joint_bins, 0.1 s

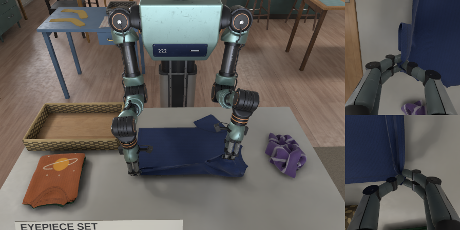R joints 12 -7 99 -2 -108 1, 486 -178 48, 5 10 -99, 100 0 5, 0, tips 0 -6 142, 12 7 145, -12 8 145. L joints 10 -6 117 4 -113 2, 484 175 134, 23 -17 -96, -97 -2 -23, 0, tips 0 5 142, 12 -4 144, -12 -6 144. Torso joints 751. Base. Camera 1090 -41 872, -75 1 -66, 1 100 0

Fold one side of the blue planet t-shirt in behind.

127 128 129 128 128 128 0 128 128 128 128 128 128 128 128 128 125 129 130 129 127 129 0 128 128 128 128 128 128 128 128 128 128 128 128 128
